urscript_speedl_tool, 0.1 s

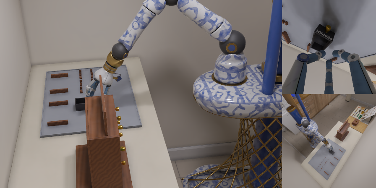R -249 984 1689, -55 83 -10, 16 -1 -99, 23, tips 0 -19 146, 17 10 146, -17 10 146. Base. Camera 1871, -1 50 86, 100 3 0

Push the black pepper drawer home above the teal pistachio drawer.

speedl(in_tool([0.023, -0.018, 0.041, -0.02, -0.03, 0.00]), a=5)
rq_move(214)
set_thumb([0.000, 0.000, 0.000])
set_index([0.000, 0.000, 0.000])
set_middle([0.000, 0.000, 0.000])
set_base([0.000, 0.000, 0.00])
